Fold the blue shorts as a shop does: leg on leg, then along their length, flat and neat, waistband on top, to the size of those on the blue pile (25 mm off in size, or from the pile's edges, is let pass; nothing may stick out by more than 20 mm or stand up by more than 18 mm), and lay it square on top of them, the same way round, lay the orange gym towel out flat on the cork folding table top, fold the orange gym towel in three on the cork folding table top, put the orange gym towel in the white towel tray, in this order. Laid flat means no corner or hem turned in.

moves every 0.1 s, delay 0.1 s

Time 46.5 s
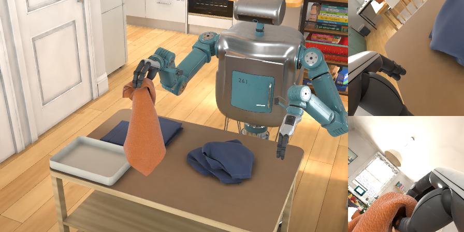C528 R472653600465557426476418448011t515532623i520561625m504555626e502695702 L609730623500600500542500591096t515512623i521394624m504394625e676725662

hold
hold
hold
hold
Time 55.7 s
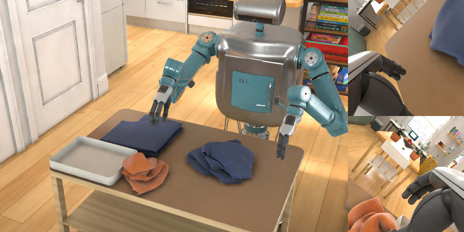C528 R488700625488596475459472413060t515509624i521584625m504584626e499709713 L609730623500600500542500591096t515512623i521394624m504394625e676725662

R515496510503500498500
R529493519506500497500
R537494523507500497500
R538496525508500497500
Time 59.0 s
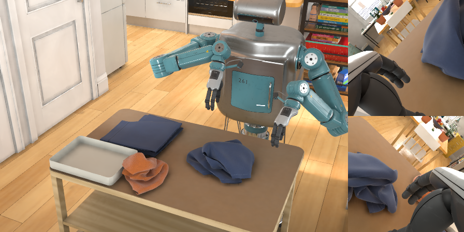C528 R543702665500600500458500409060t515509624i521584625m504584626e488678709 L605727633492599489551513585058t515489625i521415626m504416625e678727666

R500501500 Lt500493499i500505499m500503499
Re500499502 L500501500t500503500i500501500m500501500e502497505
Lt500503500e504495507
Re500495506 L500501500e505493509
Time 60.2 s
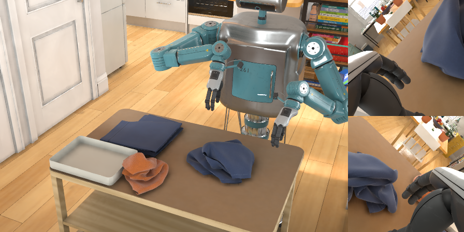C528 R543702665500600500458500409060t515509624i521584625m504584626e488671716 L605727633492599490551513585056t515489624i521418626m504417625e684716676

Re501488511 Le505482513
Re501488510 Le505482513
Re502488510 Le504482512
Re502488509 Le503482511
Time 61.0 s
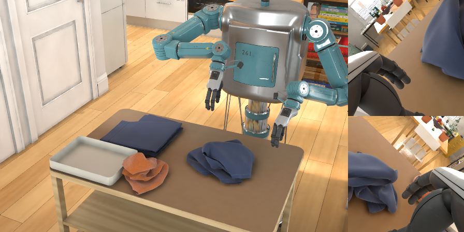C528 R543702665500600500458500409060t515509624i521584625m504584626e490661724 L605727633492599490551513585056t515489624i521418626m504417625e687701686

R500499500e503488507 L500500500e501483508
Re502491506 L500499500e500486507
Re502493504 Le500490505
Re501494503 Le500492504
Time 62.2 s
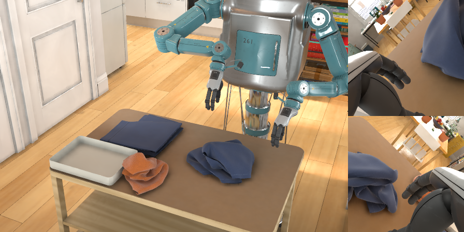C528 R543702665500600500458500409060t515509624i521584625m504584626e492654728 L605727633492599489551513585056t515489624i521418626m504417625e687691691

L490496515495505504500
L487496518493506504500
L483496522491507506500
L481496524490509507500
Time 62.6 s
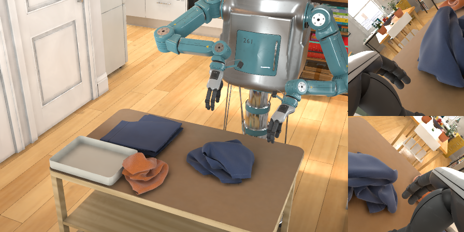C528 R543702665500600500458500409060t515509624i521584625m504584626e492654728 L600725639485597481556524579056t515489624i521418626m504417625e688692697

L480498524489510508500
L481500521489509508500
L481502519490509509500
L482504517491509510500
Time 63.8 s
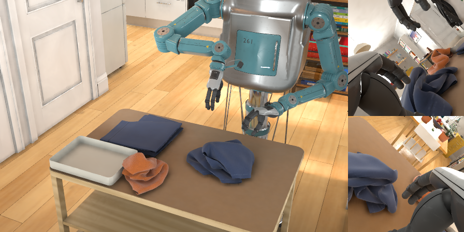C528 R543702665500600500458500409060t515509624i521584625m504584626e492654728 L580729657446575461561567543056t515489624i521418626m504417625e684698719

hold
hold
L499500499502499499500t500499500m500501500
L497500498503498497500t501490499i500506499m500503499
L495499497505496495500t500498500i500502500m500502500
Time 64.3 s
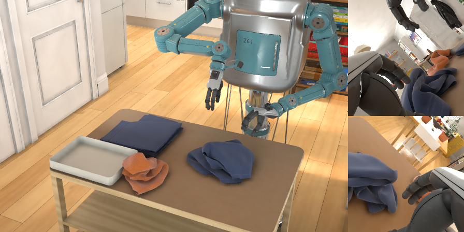C528 R543702665500600500458500409060t515509624i521584625m504584626e492654728 L579729656446575462561566544055t515488624i521418626m504418625e683698717

L494500496507495493500t500493500i500504500m500503500
L493501494508494491500t500502500i501500500e494500476
L492502494510494490500t500501500i500501500e489501475
L492503494511493490500i500499500e484502479
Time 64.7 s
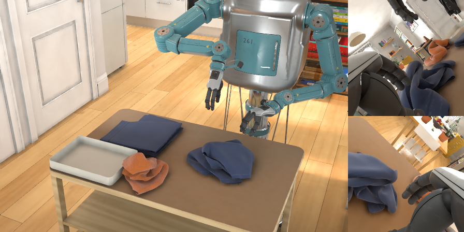C528 R543702665500600500458500409060t515509624i521584625m504584626e492654728 L577730654458584466564554555047t515483624i521422625m504421625e680698709

L492504494511493489500
L492504494510493489500
L492506495510493489500
L493507494510493489500
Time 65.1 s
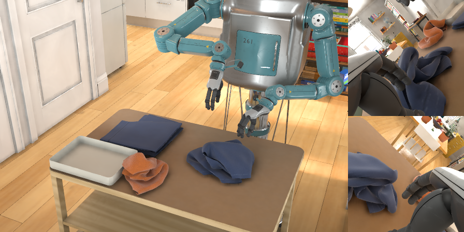C528 R543702665500600500458500409060t515509624i521584625m504584626e492654728 L574732652475594477564534568048t515484624i521422625m504421625e670700703

L493508494511493489500
L493510494510493490500
L493513495509494491500e476497486
L495518495508495493500e484495483
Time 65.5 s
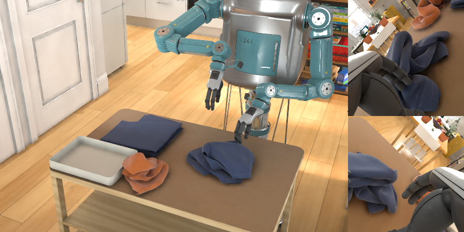C528 R543702665500600500458500409060t515509624i521584625m504584626e492654728 L572736651490599488561516577048t515484624i521422625m504421625e661700700

L496522496506497495500e489496487
L497521497504498497500
L497518498503499498500
L498513498502499499500
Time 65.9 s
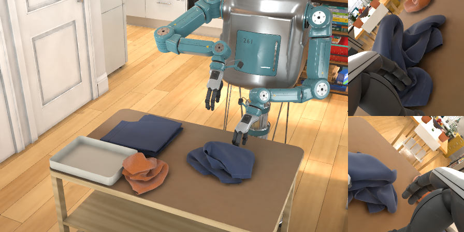C528 R543702665500600500458500409060t515509624i521584625m504584626e492654728 L571744650498600497558503581048t515484624i521422625m504421625e655698695

R500500500 L499510499
L500507499501500499500
hold
hold
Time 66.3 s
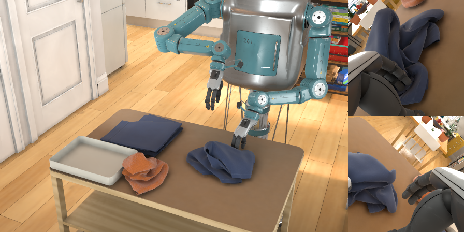C528 R543702665500600500458500409060t515509624i521584625m504584626e492654728 L570747649499600499557501582047t515484624i521422625m504423624e653698694

Lm500499501
hold
Lt500497500i500502500m500501501
L501504501t500495500i500505500m500504501
hold
Lt500496500i500505500m500504500
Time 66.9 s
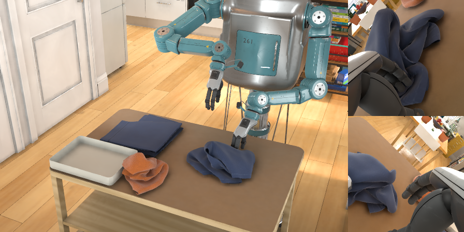C528 R543702665500600500458500409060t515509624i521584625m504584626e492654728 L570747649499600498557502582042t515481624i521425625m504425625e653698694

Lt500496500i500505500m500505500
Lt500496500i500505500
Lt500496500i500505500m500504500
Lt500496500i500505500m500504500
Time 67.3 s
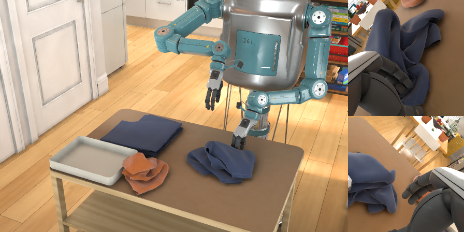C528 R543702665500600500458500409060t515509624i521584625m504584626e492654728 L570747649499600498557502582033t515477624i521428625m504429625e653698694

Lt500496500i500506500m500504500
Lt500496500i500506500m500504501
Lt500496500i500507500m500504501
Lt500496500i500507499m500504500
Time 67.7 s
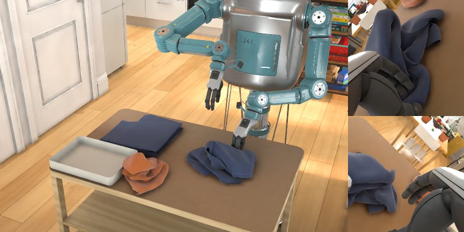C528 R543702665500600500458500409060t515509624i521584625m504584626e492654728 L570747649499600498557502582025t516472624i521432626m504434625e653698694

Lt499496500i500508499m500505500
Lt499496500i500508499m500505500
Lt500495500m500505500
Lt500495500i500501500m500505500
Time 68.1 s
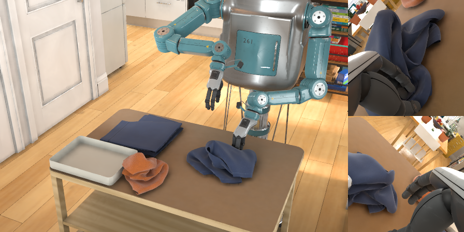C528 R543702665500600500458500409060t515509624i521584625m504584626e492654728 L570747649499600499557502582015t515468625i521439626m504439625e653698694

Lt500495499m500505500
Lt500494499m500505500
Lt500494500m500501500
Lt500495500
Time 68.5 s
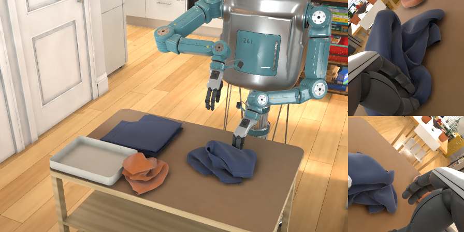C528 R543702665500600500458500409060t515509624i521584625m504584626e492654728 L570747649499600499557502582008t515464625i521439626m504443626e653698694

Lt500494500
Lt500492500
Lt500492499
Lt500491499
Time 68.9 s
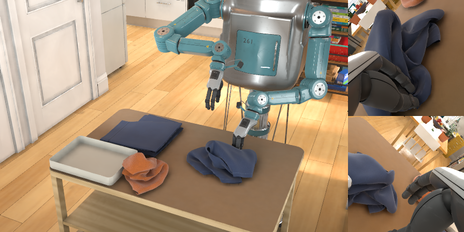C528 R543702665500600500458500409060t515509624i521584625m504584626e492654728 L570747649499600499557501582006t515461626i521438626m504442626e653698694

Lt500492497i500507499m500505499
Lt501486495i500510497m500507498
Lt501482493i499513496m500508497
Lm500508497
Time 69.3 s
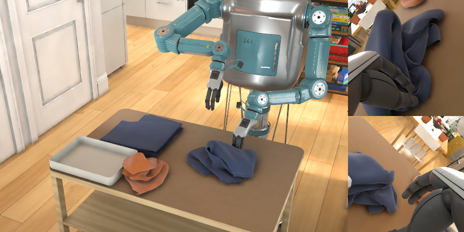C528 R543702665500600500458500409060t515509624i521584625m504584626e492654728 L570747649499600499557501582001t515458625i521441625m504443626e653698694

Lt501482494
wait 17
L502501501
L502498501
L502493500
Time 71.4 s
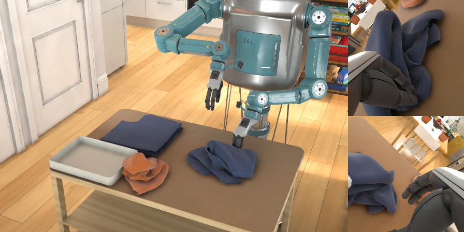C528 R543702665500600500458500409060t515509624i521584625m504584626e492654728 L570747649500600499557501582000t515457625i521441625m504443626e653698694

L502488500
L503482499i500511497
L504478498e506496490
L505477498500501500500e508495487
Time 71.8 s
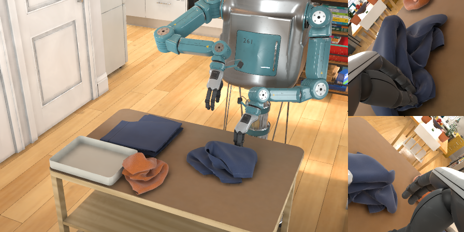C528 R543702665500600500458500409060t515509624i521584625m504584626e492654728 L571741649500600499557501582000t515457625i521442626m504444626e654698694

L506478498500502500500t501482494
L509480497500502500500m501506498
L511480496500502500500
L514482495500502500500i499511496
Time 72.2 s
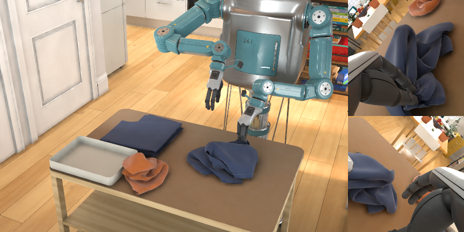C528 R543702665500600500458500409060t515509624i521584625m504584626e492654728 L575731648500600499560501580000t515457626i522442626m504445626e659696689

L515483494500502500500m500507497
L516485494501502500500
L517485494501502500500
L518487494500502499500
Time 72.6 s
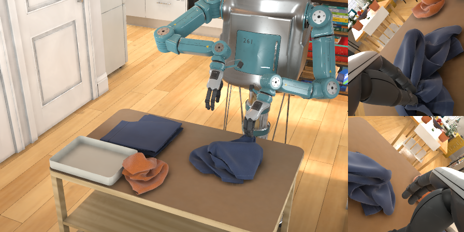C528 R543702665500600500458500409060t515509624i521584625m504584626e492654728 L582724645499600500562501578000t515457626i522442626m504445626e665694686

L518489494
L517491495500501500500
L514492496
L511494496500501500500
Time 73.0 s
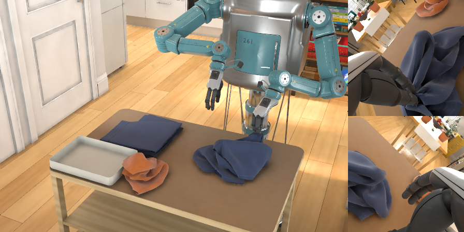C528 R543702665500600500458500409060t515509624i521584625m504584626e492654728 L588720643500600499563501577000t515457626i522442626m504445626e669693685

L508497497
hold
L501499500
hold
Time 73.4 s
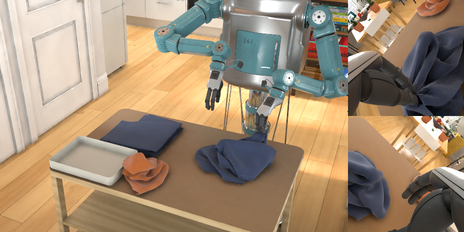C528 R543702665500600500458500409060t515509624i521584625m504584626e492654728 L591719642500600499564501577000t515457626i522442626m504445626e673692684

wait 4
L500496499
L499491498
L498486497499500501500
L497482496
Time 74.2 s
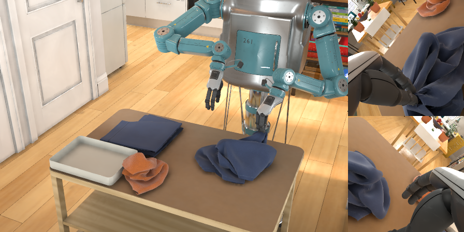C528 R543702665500600500458500409060t515509624i521584625m504584626e492654728 L590717641499600499564501577000t515457626i522442626m504445626e672691683

L497477495499500501500
L496473494498500501500
L496471494498500502500t501482494
L496471494
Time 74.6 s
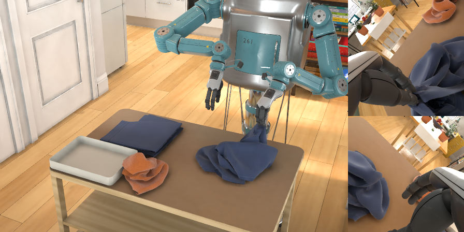C528 R543702665500600500458500409060t515509624i521584625m504584626e492654728 L589707639498600497564504577000t515457626i522442626m504446626e669689678

L496471495498500501500
L496471495498500501500
L497471495498500501500
L497470494498500502500
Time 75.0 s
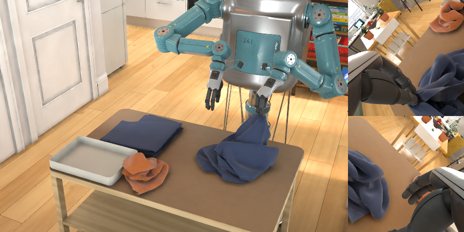C528 R543702665500600500458500409060t515509624i521584625m504584626e492654728 L587696637496600494564507577000t515456626i522442626m504446626e665687674

L497470495
L497471495498500501500e491487485
L498471495498500501500
L498470496498500502500
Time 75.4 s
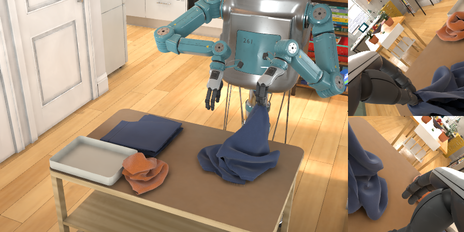C528 R543702665500600500458500409060t515509624i521584625m504584626e492654728 L586683635494599492564510576000t515456626i522442626m504446626e661683668

L498470496
L498470496498500502500
L499470496497500502500
L500470497497500502500
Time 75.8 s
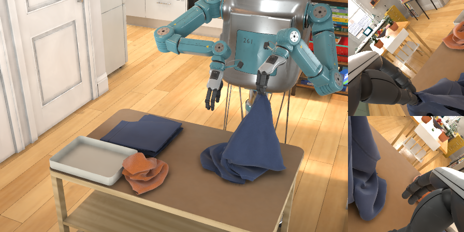C528 R543702665500600500458500409060t515509624i521584625m504584626e492654728 L585669633491599489563515576000t515456626i522442626m504446626e655676662

L500470497497500502500
L499470497497500503500
L499471497497500503500e500479485
L500471497497500502500e508472481
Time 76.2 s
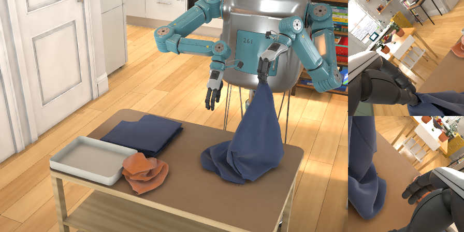C528 R543702665500600500458500409060t515509624i521584625m504584626e492654728 L584657631487598484563520575000t515456626i522442626m504446626e653669657

L500470497497500502500e511468481
L500470497497500503500e512468483
L500470497497500503500e512467485
L500470497497501503500e512467487
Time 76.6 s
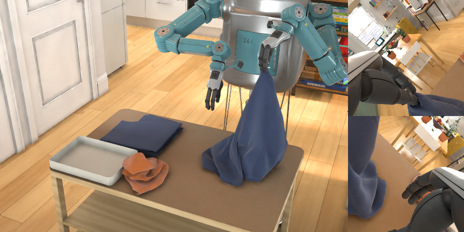C528 R543702665500600500458500409060t515509624i521584625m504584626e492654728 L584646630484597480562525574000t515456626i522442626m504446626e656658651

L500469498497501503500e509469490
L500470498497500503500e502476493
L500470498497500503500e499478495
L499470499497500503500e503475495
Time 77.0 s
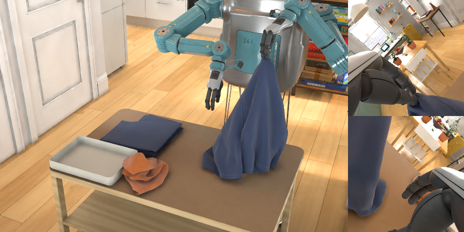C528 R543702665500600500458500409060t515509624i521584625m504584626e492654728 L584633629480595476561531573000t515456626i522442626m504446626e659646646

L500469498497500503500e501475496
L501470498497500503500e498480497
L500470499497500503500e497482497
L500471499497500503500e495483498
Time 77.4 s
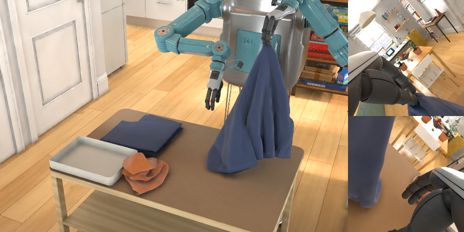C528 R543702665500600500458500409060t515509624i521584625m504584626e492654728 L584620628476593472560537571000t515456626i522442626m504446626e659636645

L500474499497500502500
L500478500497500502500
L500483500
L501488500498500501500
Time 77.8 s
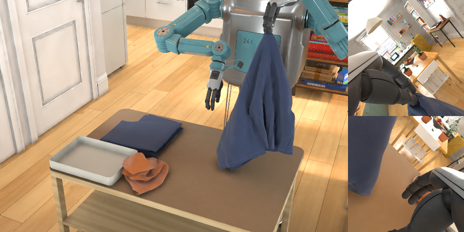C528 R543702665500600500458500409060t515509624i521584625m504584626e492654728 L584610627473591468559541570000t515456626i522442626m504446626e657630644

L501494500
hold
hold
L500499500
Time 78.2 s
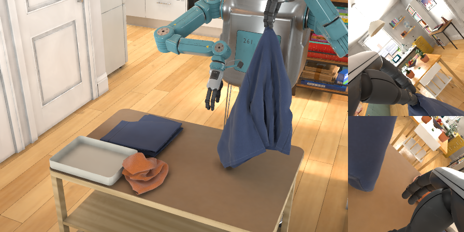C528 R543702665500600500458500409060t515509624i521584625m504584626e492654728 L584607627473590467558543569000t515456626i522442626m504446626e657628644

hold
hold
hold
hold
